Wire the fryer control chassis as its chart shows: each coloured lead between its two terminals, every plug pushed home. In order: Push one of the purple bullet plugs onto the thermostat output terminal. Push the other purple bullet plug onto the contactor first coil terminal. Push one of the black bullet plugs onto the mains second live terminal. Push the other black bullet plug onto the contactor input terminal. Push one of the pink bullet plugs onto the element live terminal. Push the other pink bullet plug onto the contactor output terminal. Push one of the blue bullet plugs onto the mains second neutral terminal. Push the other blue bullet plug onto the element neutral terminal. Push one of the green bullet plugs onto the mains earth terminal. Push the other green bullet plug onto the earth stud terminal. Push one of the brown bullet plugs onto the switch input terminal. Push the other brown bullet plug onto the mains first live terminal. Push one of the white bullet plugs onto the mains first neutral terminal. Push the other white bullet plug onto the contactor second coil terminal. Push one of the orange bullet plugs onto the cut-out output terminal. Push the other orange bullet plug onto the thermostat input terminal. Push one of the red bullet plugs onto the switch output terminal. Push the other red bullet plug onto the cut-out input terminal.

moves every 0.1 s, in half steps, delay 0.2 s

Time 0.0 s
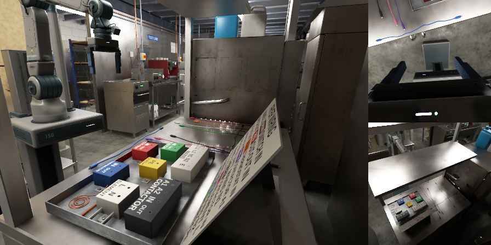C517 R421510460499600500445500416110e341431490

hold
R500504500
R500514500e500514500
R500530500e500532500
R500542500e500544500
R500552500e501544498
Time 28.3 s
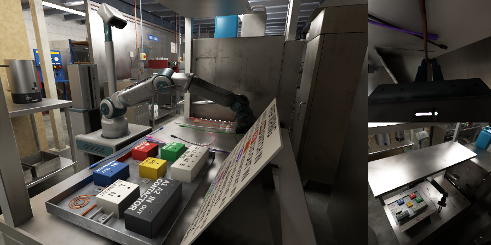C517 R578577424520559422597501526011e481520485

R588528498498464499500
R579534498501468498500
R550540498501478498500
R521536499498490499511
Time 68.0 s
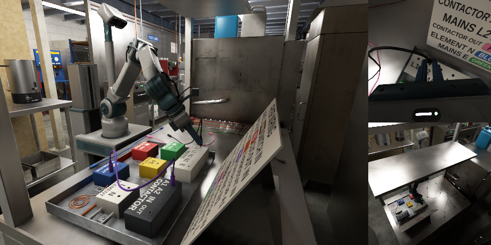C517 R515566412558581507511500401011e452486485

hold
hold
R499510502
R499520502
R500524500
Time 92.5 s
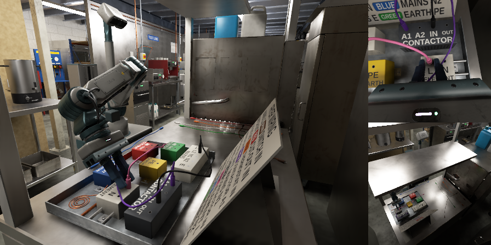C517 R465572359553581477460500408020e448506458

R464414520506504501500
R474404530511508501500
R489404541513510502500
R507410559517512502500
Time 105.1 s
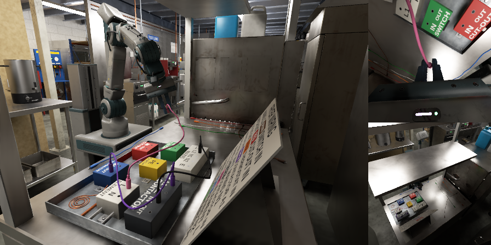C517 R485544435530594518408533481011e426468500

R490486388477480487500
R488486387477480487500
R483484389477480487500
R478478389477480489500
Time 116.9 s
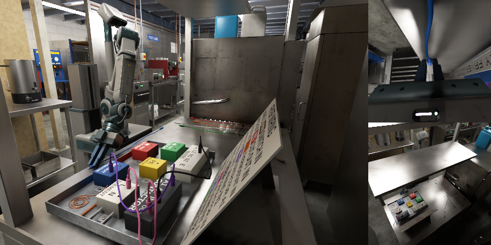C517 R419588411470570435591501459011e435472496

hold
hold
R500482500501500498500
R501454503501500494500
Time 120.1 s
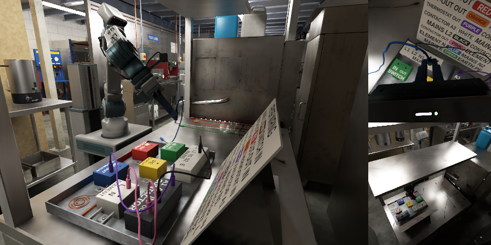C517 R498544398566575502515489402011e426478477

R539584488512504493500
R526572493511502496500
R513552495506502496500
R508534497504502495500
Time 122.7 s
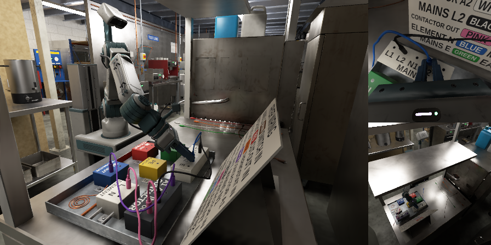C517 R508573396572569507510500401011e432491463

hold
hold
R497498501
R485484499
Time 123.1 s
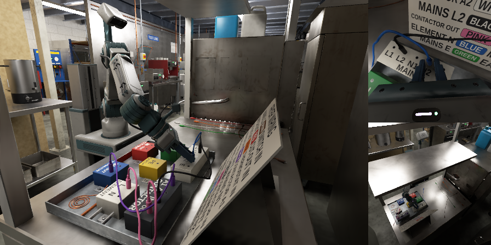C517 R508573396572569507510500401020e432491462

R468466498502500501500
R457442501506502505500
R456426512514502513500
R467422531518502522500
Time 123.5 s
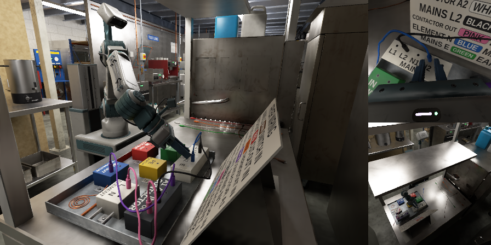C517 R502566396571570508510502401020e429488465

R480426546523504527500
R489434559525504530500
R491444565525506532500
R495452569525506532500
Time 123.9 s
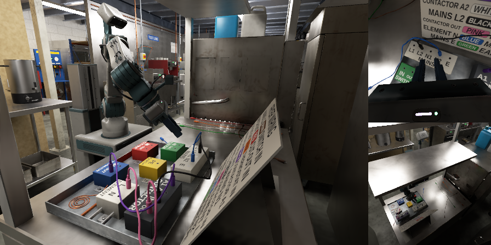C517 R497549406555581520504521402020e430482473

R495460573522506533520
R496468576522506533500
R499476580519506534500
R500484582519506534500
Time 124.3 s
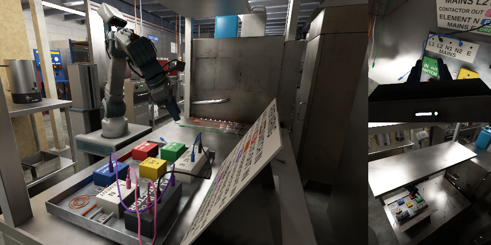C517 R496542419539587530494534406040e433478480

R498492586518508536500
R498504586516508535500e522492537
R497514588514508536500
R496524585514508536500
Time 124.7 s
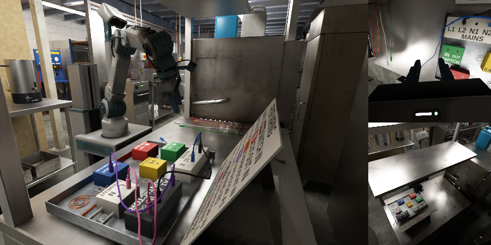C517 R495540440516590540477543413040e436476488

R495530580513508537500
R491540573511506537500
R491546569511506537500
R487548558508508537500
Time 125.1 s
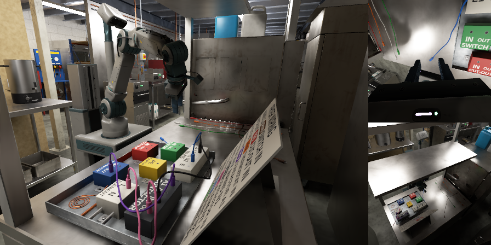C517 R494548456494588548461542418040e440475493

R484550550506506538500
R483552543506506538500
R482552538506506538500
R478552532504506538500
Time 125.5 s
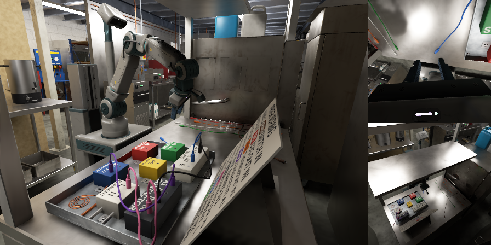C517 R491557466476582552448534422040e447478494

R477550529501504538500
R473550524500504538500
R472552522500504538500
R469554518500502538500
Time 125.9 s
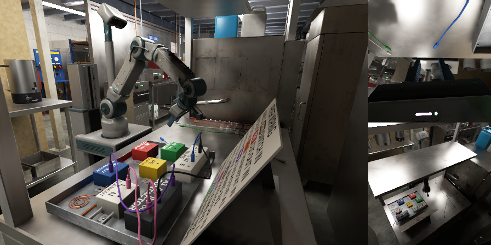C517 R486568472456571555437519425040e456484494

R470552516499502535500
R475542515497500525500
R481528511497500514500
R490514506499500506500
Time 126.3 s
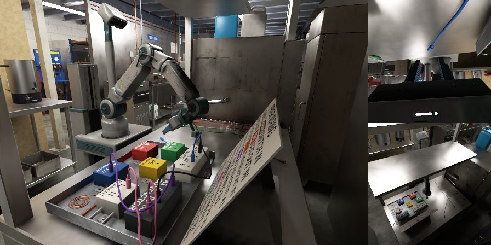C517 R480578476441559555433502425040e463491493

hold
hold
hold
R487512509500496500494
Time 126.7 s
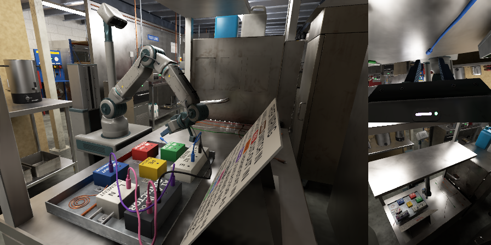C517 R479580477439557555433500425040e464492493

R474524516500492500500
R472528520500492500500
R481526515
R486526511500498500500
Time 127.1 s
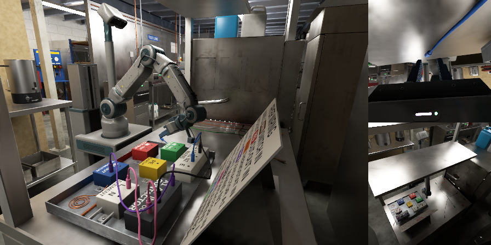C517 R474585480437557552437500423034e464491494

R489524508
R496514505
hold
R499506502498500499466
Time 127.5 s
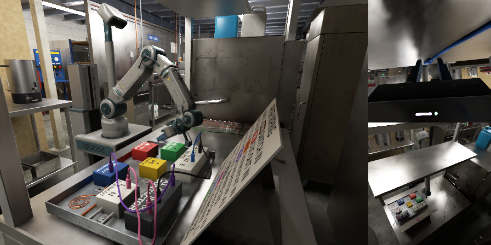C517 R473588481436557552437500422034e465492494

hold
hold
hold
hold
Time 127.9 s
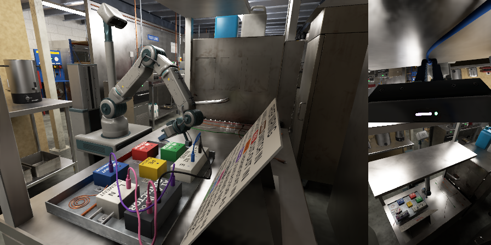C517 R473588481436557551437500422011e465492495

hold
hold
R498482499499500497500
R501458498497500492500
R504434487493500483500
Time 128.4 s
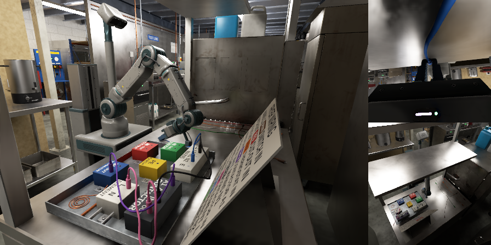C517 R473587481436558551437500422011e464491495

R506426474489500472500
R507424459487500467500
R507426450485498466500
R506426438484498468500
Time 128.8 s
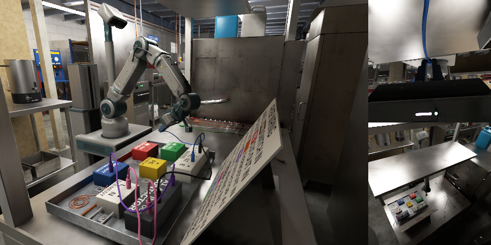C517 R474572476448572546438505422011e452479499

R503426430484498468500
R500428422484498470500
R497430419484498472500
R496434416485498475500
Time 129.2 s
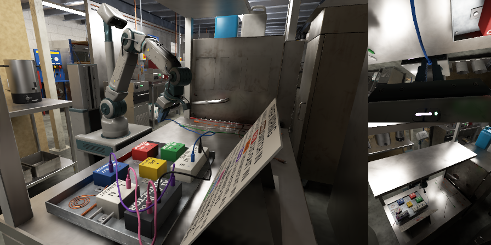C517 R475557462466587536441511420011e439472501

R494438412487496476500
R493442410486496478500
R492446407486498478500
R492452403488498479500
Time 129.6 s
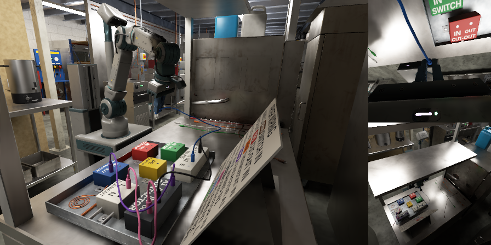C517 R473542441484595525445513417011e434471499

R489458399487498480500
R488466396487498480500
R488472396487498480500
R487480394485498480500
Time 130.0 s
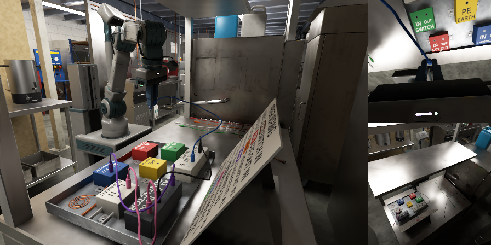C517 R471533419498599517448513415011e433474490

R487488394485498480500
R485496393485496477500
R486506391485496477500
R487518394483498476500
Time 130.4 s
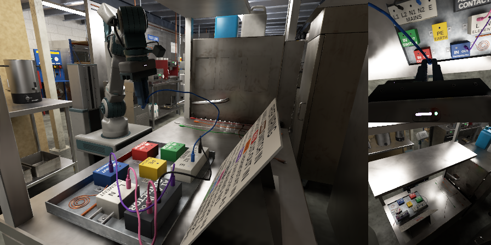C517 R468531399511599508452512413011e432480478

R488528396483498476500
R487538398481498475500
R488550401481498475500
R490560411480498477500e483532456
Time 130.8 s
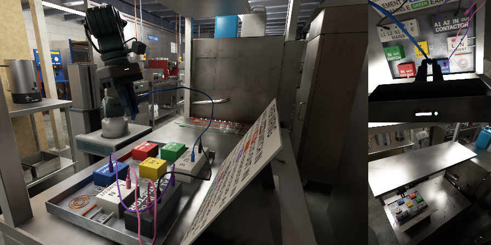C517 R465538374530595495456509411011e428488465

R491566418480498477500e483532461
R494574426482498478500e480532464
R494578435484498479500
R495574451485498481500
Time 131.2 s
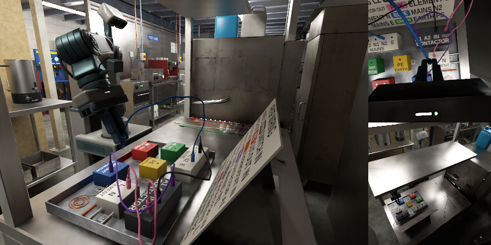C517 R462552357545588484459504409011e424495456

R498566468487500485500
R499550484491500491500
R501534494494500495500
R501516498497500496500
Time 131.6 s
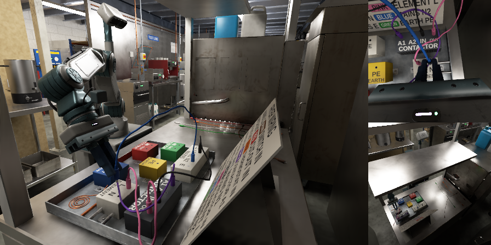C517 R462565351553582477460500409011e420499451

hold
hold
hold
hold
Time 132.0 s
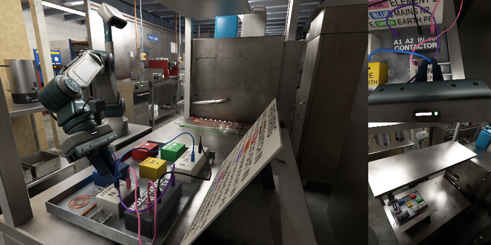C517 R462566351554581476460500409011e419500451

hold
hold
R512498503
R521500503
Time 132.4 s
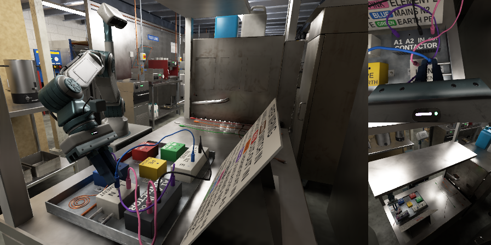C517 R462566351554581477460500408011e420500451

R520506505
R510514503
R504518502
R500518500
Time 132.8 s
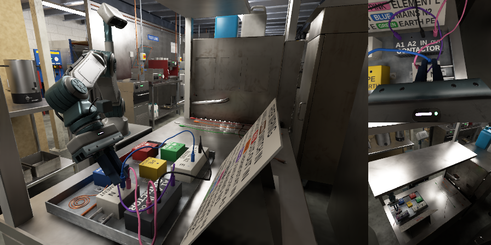C517 R465567352554581476460500409011e421500451

R494512499
R489504499
R486500497
R486498497
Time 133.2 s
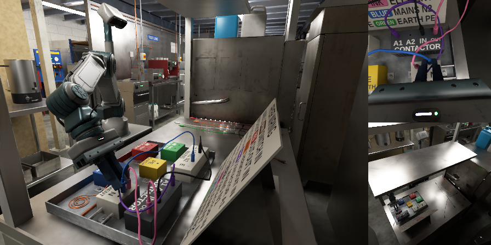C517 R464570352554581476460500409011e421500450

R489500499
R496500500
hold
hold
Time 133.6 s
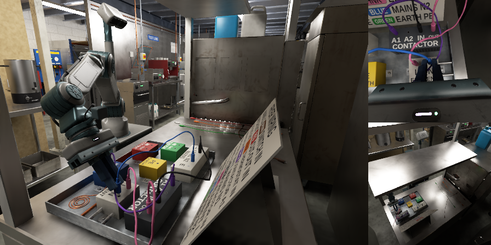C517 R462570351554581477460500409011e420500450

hold
R500500500
R500502500
R500506500
R500514500
R500520500
R500518500
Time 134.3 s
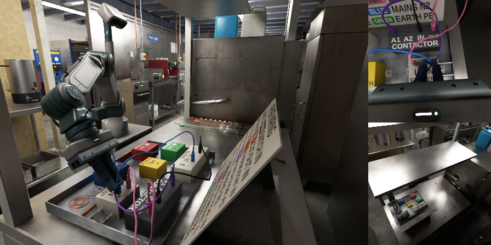C517 R462571351554580476460500408011e419501450

R500516500
hold
hold
R500526500
R500534500
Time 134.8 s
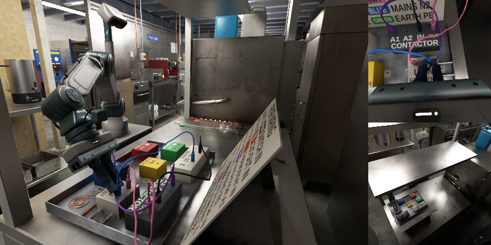C517 R462571351555580476460500409011e419501450

R500534500
hold
hold
hold
R500524500
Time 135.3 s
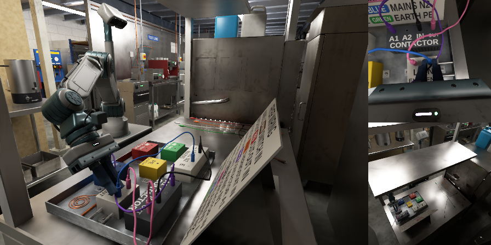C517 R462573351556579475460500409011e419501449

R500510500
R500498500
R499494502
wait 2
R500498500
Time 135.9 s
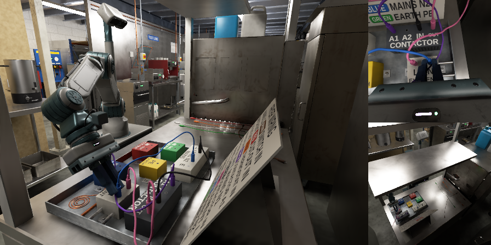C517 R462572351554581476460500409011e419501450

R500500500500500500510
R500502500
hold
hold
R499496502
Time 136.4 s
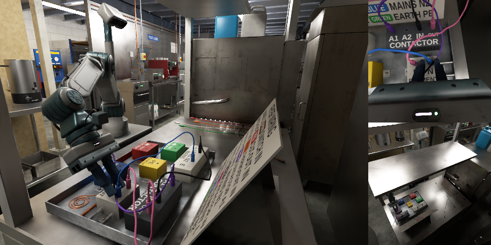C517 R462573351554581476460500409021e419501449

R488482505
R479462512
R474440521496494500500
R482422532490488502500
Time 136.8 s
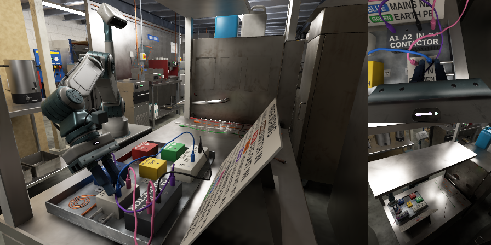C517 R460569352554581476460500409021e418499451

R505418545487480505500
R529422559482476505500
R543436567479472506500
R546446571477472507500e510448567
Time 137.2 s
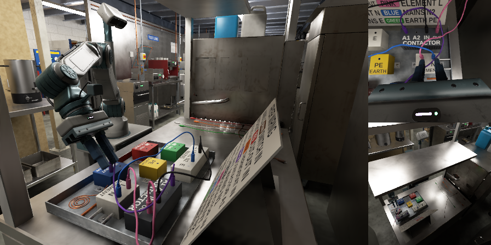C517 R461553361555580476472490405021e416487461

R548462570477472507500
R549472568477470507500
R545482567477470507500
R545490567477472507505
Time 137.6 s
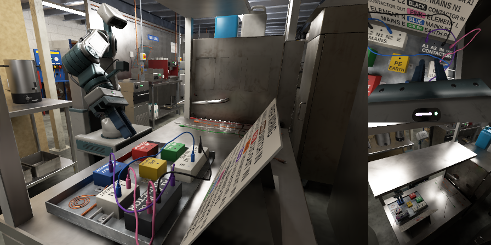C517 R471543376557578474493473404021e417477475

R547496567477472507500
R547498567477472507500
R550502567477472507500
R553504570476472508500
